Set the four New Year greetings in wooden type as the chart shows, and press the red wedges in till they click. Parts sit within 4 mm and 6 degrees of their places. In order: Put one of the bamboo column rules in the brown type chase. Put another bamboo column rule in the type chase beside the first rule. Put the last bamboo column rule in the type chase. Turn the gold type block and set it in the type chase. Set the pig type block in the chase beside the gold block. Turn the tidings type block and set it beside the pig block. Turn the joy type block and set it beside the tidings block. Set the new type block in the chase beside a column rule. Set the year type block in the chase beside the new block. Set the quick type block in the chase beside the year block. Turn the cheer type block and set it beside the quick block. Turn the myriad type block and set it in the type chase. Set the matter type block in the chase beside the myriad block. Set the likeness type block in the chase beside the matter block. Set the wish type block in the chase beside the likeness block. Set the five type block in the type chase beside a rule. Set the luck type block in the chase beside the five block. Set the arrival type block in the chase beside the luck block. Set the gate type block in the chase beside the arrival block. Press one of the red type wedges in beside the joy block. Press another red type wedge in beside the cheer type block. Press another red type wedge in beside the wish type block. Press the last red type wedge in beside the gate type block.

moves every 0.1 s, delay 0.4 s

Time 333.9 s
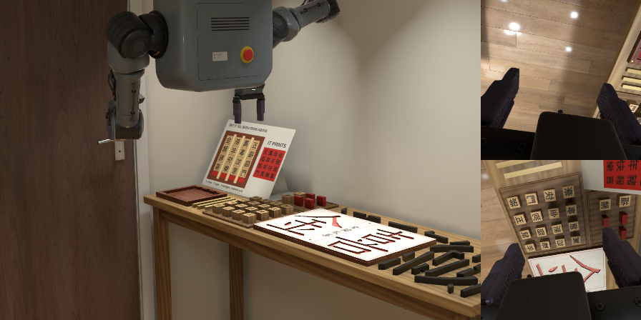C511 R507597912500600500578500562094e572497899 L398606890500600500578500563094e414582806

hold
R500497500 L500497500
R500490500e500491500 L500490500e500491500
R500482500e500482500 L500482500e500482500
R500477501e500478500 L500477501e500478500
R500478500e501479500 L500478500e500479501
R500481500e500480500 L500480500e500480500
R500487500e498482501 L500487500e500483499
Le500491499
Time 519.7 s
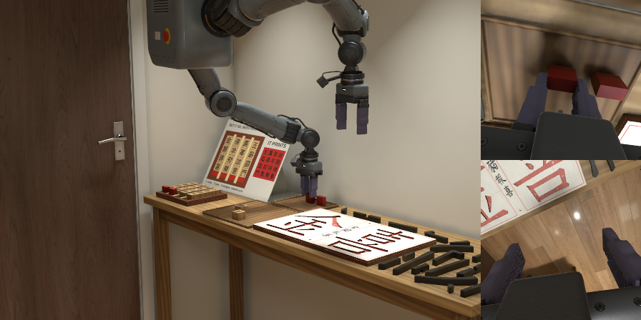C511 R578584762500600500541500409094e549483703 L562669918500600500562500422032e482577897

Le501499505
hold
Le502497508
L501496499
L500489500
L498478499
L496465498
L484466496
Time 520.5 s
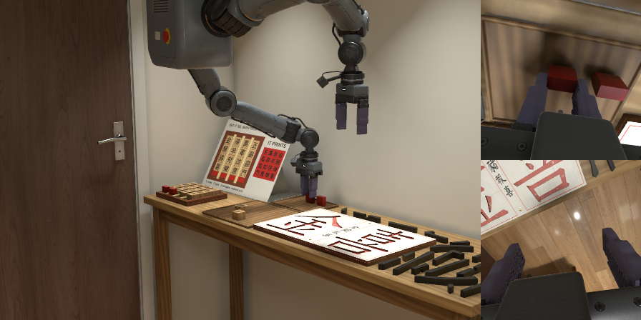C511 R577584762500600500541500409094e549483703 L562669918500600500562500422032e483576899

L465479492
L450492488
L447498487
L447500490
L447500493
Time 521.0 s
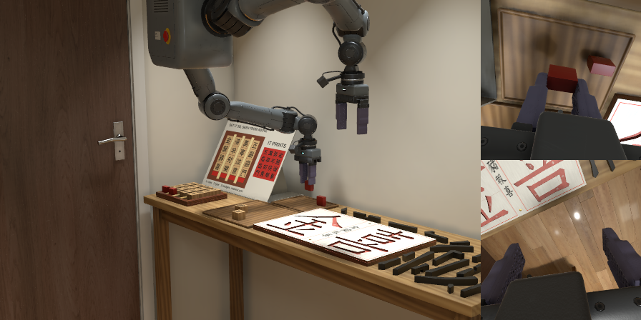C511 R578584762500600500541500409094e549483703 L559655917500600500562500422032e474580895

L446501498
L446501503
L446500507
L448500510
L449501513
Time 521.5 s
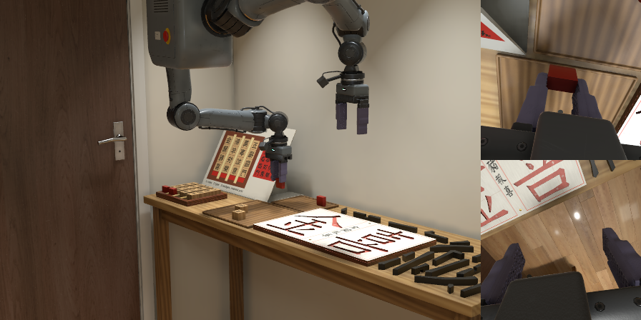C511 R578584762500600500541500409094e549483703 L530652911500600500562500422032e448586882

L449501515
L449500516
L450500516e492494478
L450500516e498495481
L449500517e503496483
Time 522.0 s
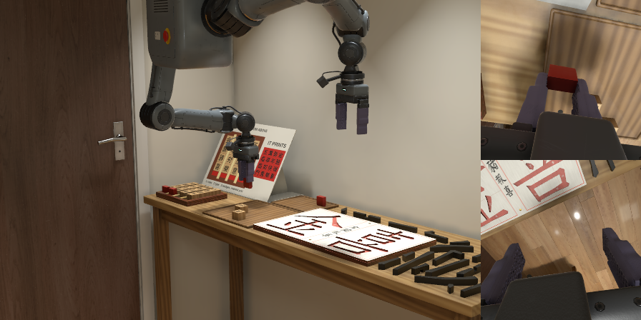C511 R578584762500600500541500409094e549483703 L501652915500600500562500422032e428584869

L449500516500499500500e505499490
L449500516e505501498
L449500516
L450501515
L455507515
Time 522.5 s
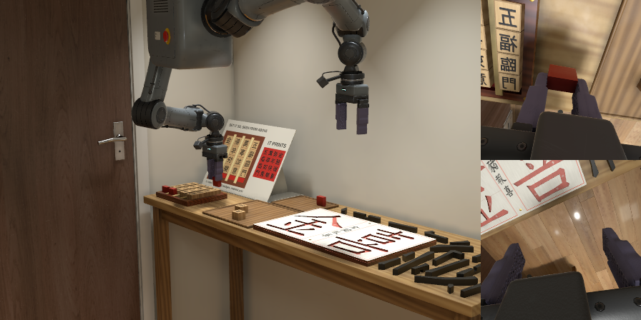C511 R577584762500600500541500409094e549483703 L475652923500600500562500422032e425580857

L463515514e467494514
L475519510
L490520505
L501515501
L502508500
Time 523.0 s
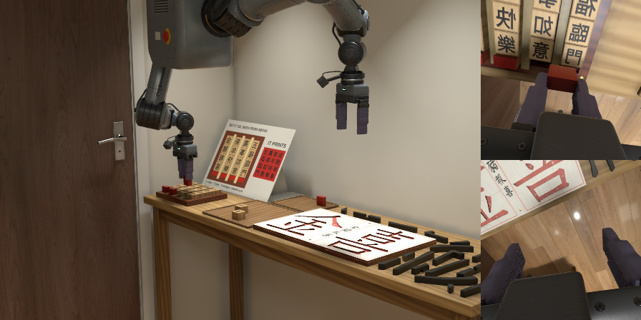C511 R578584762500600500541500409094e549483703 L445654932501600500563499422032e425581858

L500503500
hold
hold
hold
hold
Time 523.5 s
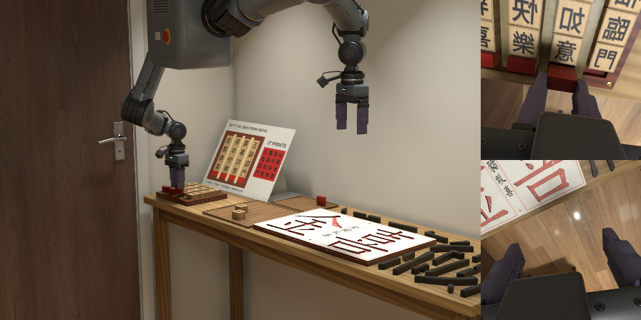C511 R578584762500600500541500409094e549483703 L438663935500600500563500422032e414578862

L501506501
L502511502
L501511501
L500509500
L500508500
L500506500
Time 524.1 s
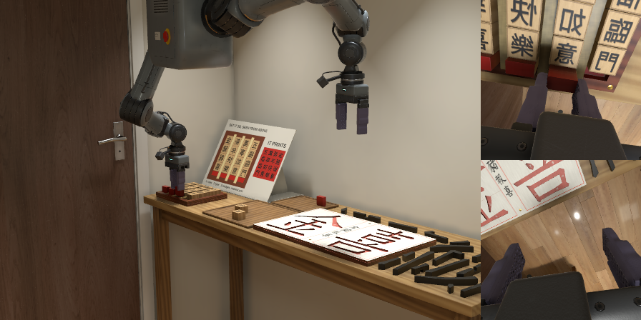C511 R578584762500600500541500409094e549483703 L439665935500600500563500422032e413578862

L500507500
L500509499
hold
hold
hold
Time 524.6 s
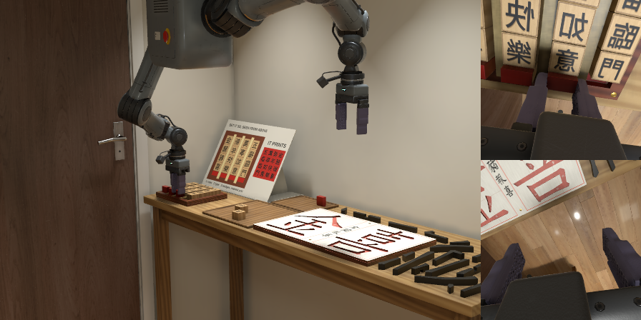C511 R577584762500600500541500409094e549483703 L439668936500600500563500422032e412578864

L500503500
L500500500
L500499500
L500498500
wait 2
L500500500
L500501500500500501510
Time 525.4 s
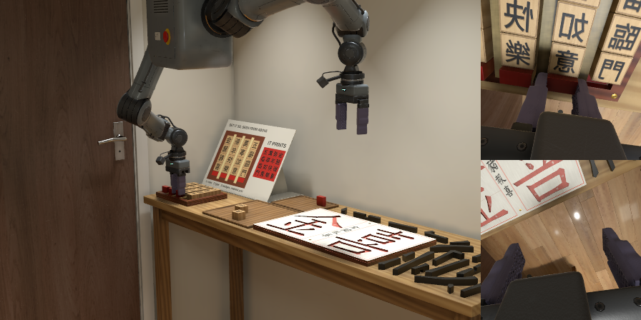C511 R578584762500600500541500409094e549483703 L439668936500600500563500422032e411578864

L500501500500500501507
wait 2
L500499500
L499492499
L502483499
L511476497499500500504
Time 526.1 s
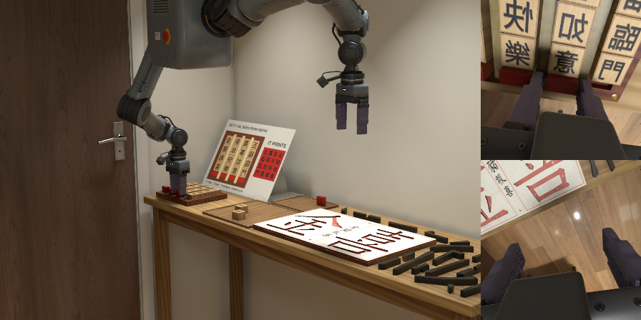C511 R578584762500600500541500409094e549483703 L439669936500600500563500422042e411577864

L523474493
L536482489500500500500
L546493485
L550499484
L551500485
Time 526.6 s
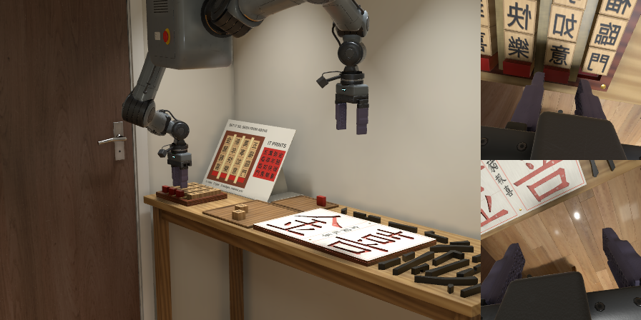C511 R577584762500600500541500409094e549483703 L442660935500600500563500422039e415579862

L551500485
L551500484
L550501484
L550500484
L550500484
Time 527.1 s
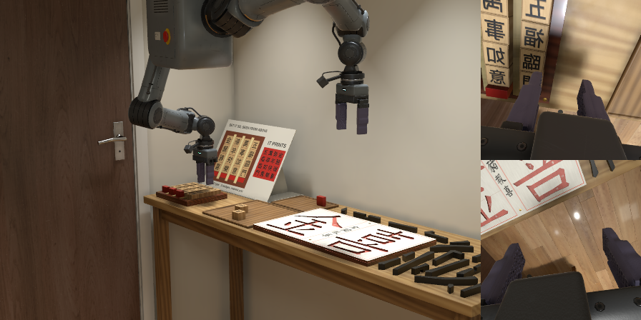C511 R577584762500600500541500409094e549483703 L468657927499600500563500422044e421580860

L551500484
L551500485
L551500485
L551500485
L551499486
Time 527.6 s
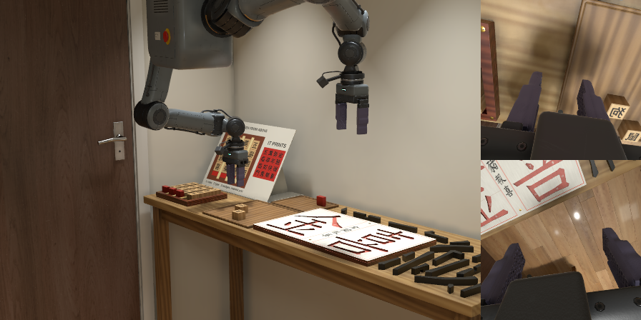C511 R577584762500600500541500409094e549483703 L497657918499600500563500422044e424583870

L551499487
L551500489
L552500491
L553499494
L553499496
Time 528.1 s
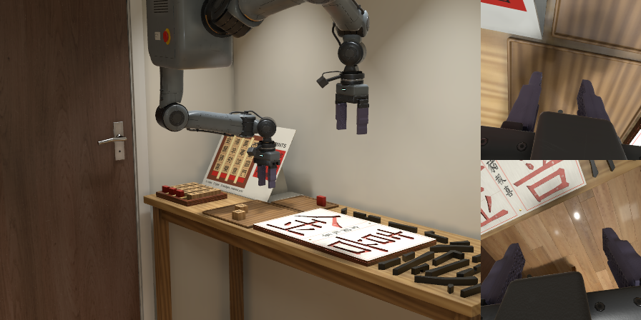C511 R577584762500600500541500409094e549483703 L525657910499600500563500422044e441586881

L552500498
L548502499
L542505499
L527510499
L512513500
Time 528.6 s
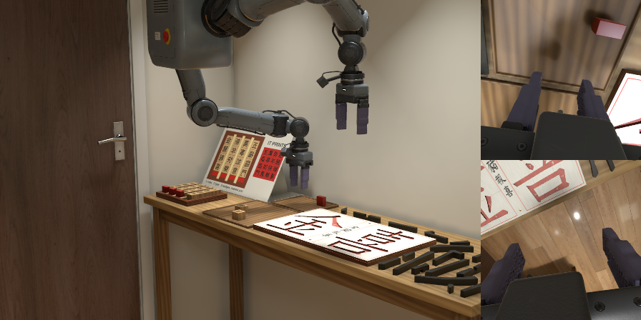C511 R578584762500600500541500409094e549483703 L555657907499600500563500422044e466584889

L503510500
L501504500
L500502500
hold
hold
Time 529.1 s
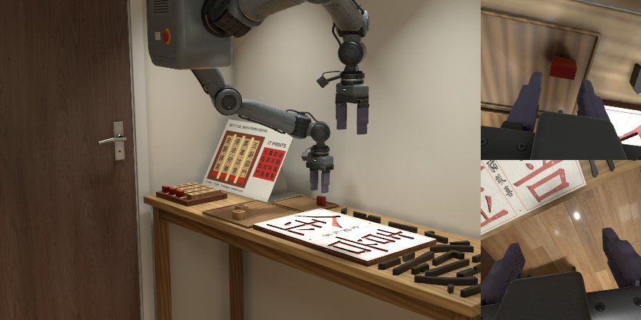C511 R577584762500600500541500409094e549483703 L570662907499600500563500422044e487575894

hold
L500504500
L500509499500501500500
L501512499
L501513500500500500460
L500509500500500500460
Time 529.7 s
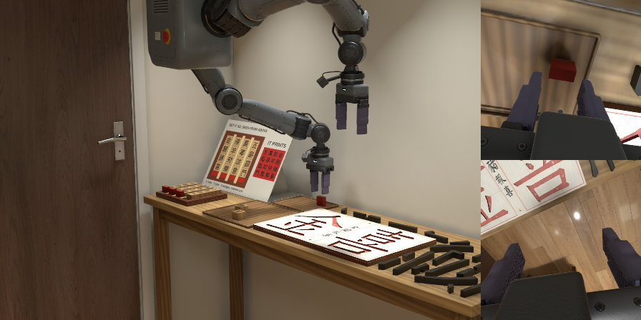C511 R578584762500600500541500409094e549483703 L571662907500600500563500422044e488574894

L500504500500500499460
hold
hold
L500500500500500500464
hold
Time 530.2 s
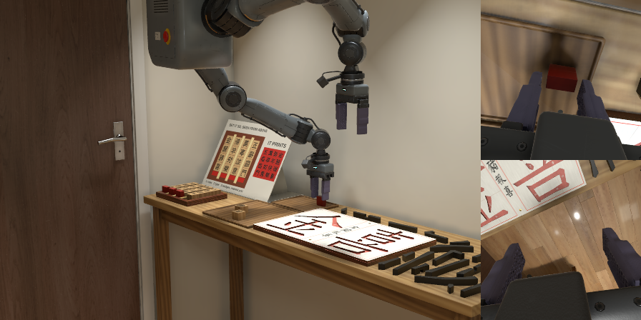C511 R578584762500600500541500409094e549483703 L571668907500600500562500421044e492572894

L500500500
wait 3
Le502497504
hold
Le503496507
L500496499
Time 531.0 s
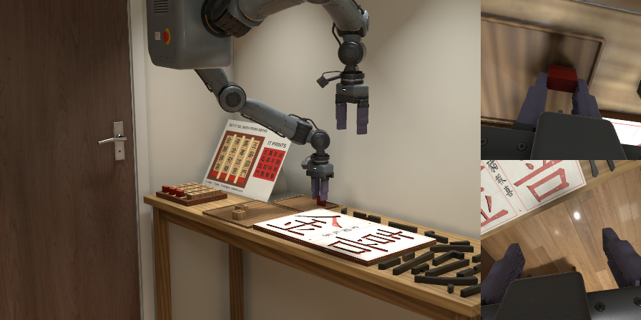C511 R578584762500600500541500409094e549483703 L571669907500600500562500422032e491572894

L500489501
L499477500
L499462500
L487462502
L467474505
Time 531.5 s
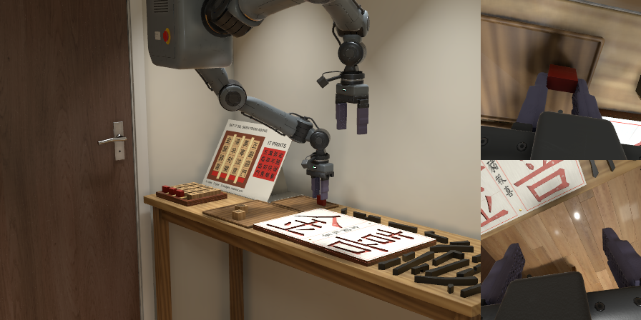C511 R578584762500600500541500409094e549483703 L571667907500600500562500421032e492571897

L451488507
L446496509
L446500509
L445501509
L445501508
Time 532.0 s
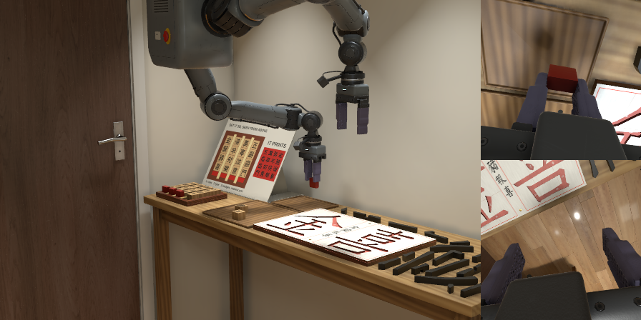C511 R578584762500600500541500409094e549483703 L561651908501600500562499421032e478579894

L446501508
L446501508
L447501508
L447501508
L447500509
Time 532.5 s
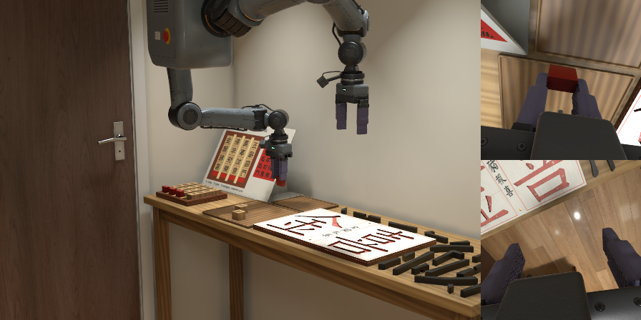C511 R578584762500600500541500409094e549483703 L531650913501600500562499421032e452586884

L446500508
L446500508
L447500509
L447500509500499501500e489493479
L447500508e493494482
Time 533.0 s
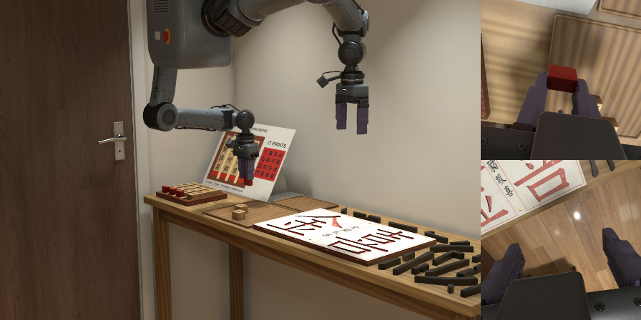C511 R578584762500600500541500409094e549483703 L501651917501600500562499421032e432585870

L447500509e494495487
L447501508e493496492
L447502509e485496499
L454509507e473492504
L466520506e463488507
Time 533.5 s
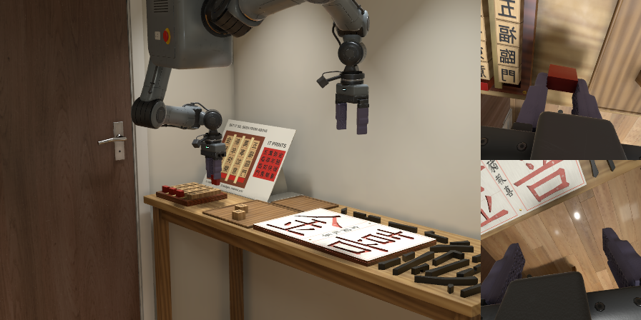C511 R577584762500600500541500409094e549483703 L471650921500600500563500422032e424580857

L481525505
L493523503
L500516501
L501508500
L501503500
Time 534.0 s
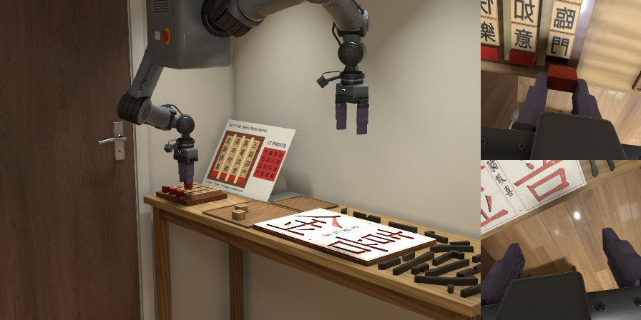C511 R577584762500600500541500409094e549483703 L447657925499600499563500422032e412576857

hold
hold
L501506501
L501511502
L501511501
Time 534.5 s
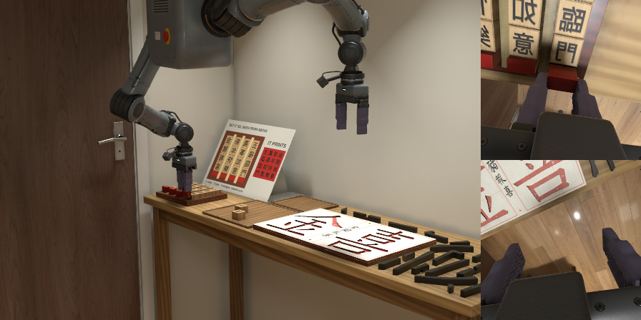C511 R578584762500600500541500409094e549483703 L446663926500600500563500422032e406574860

L500509500
L500508500
L500506500
L500508500
L500508500
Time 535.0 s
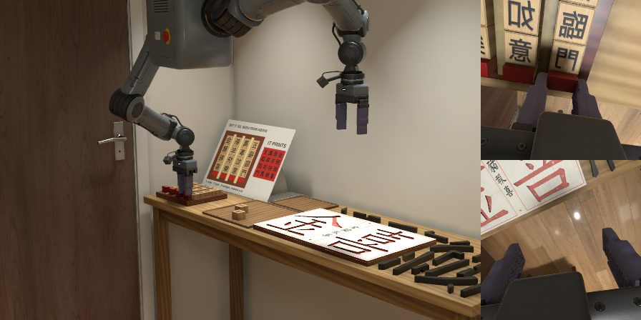C511 R577584762500600500541500409094e549483703 L446667926500600500563500422032e405574862

L500508500
hold
hold
L500503500
L500501500
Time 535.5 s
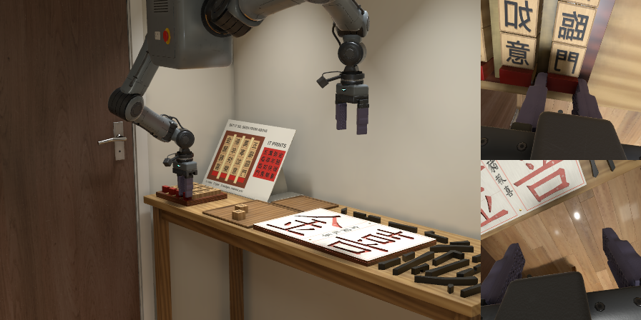C511 R577584762500600500541500409094e549483703 L447668926500600500562500422032e405574862

L500499500
hold
hold
L500500500
L500501500500500500510
L500501500500500500507
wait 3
L500494500
L500487500500500500540
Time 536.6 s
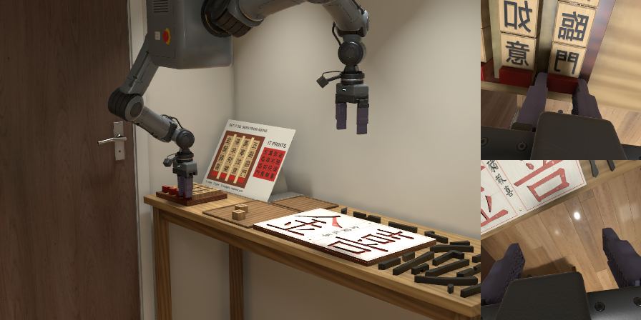C511 R577584762500600500541500409094e549483703 L447669926500600500562500422032e404574863

L500478500500500500540
L499471503500500500540
L493472513500500500540
L487476523500500500540
L485483526499500500540e511511527
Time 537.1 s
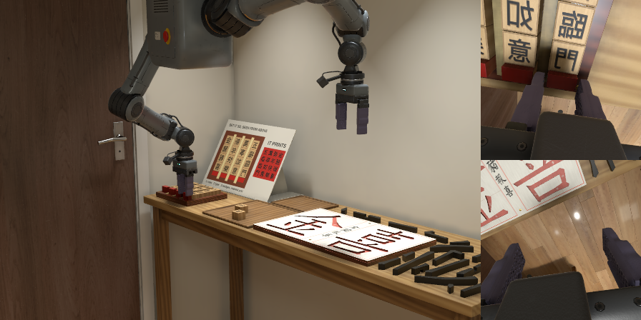C511 R578584762500600500541500409094e549483703 L447666926500600500562500422039e405574861

L486490523499500500534e487501536
L489494517e476493531
L493496511e479492522
L498498506e486493514
Le490495508
